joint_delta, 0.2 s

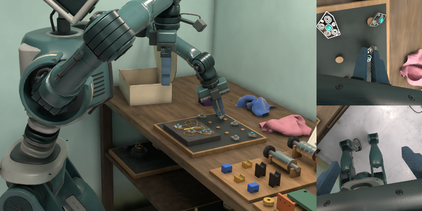R joints 139 41 -100 113 -47 97 -109, 323 -141 1171, 0 0 -100, 0 -100 0, 110. L joints 104 63 -121 102 -110 61 -33, 511 372 875, 34 15 -93, 92 14 36, 8. Torso joints 368. Base. Camera 354 -1452 1567, -4 94 -35, 100 4 1

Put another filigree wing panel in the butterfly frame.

L526511530521582572575499 B500500500
